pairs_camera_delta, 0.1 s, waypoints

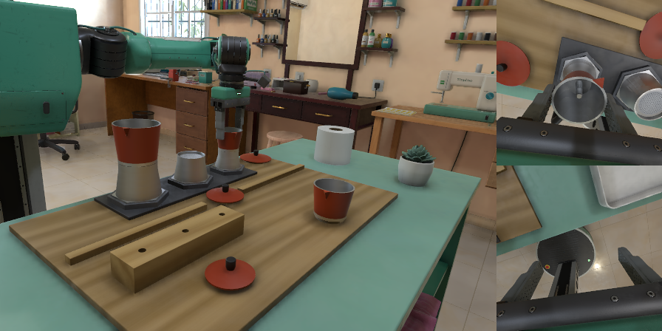R -523 -117 486, -6 95 30, -74 16 -65, 110. L -50 -89 949, -6 95 31, -56 22 -80, 70. Base. Camera 337, 6 -95 -31

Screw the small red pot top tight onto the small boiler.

R: position x=+0 y=+0 z=+0 rotation rx=+0.4 ry=+0.0 rz=+0.2 | L: position x=+0 y=-1 z=+0 rotation rx=+0.0 ry=+0.8 rz=+0.4 grip=+12 | base forward=+0 left=+0 turn_left=+0.0
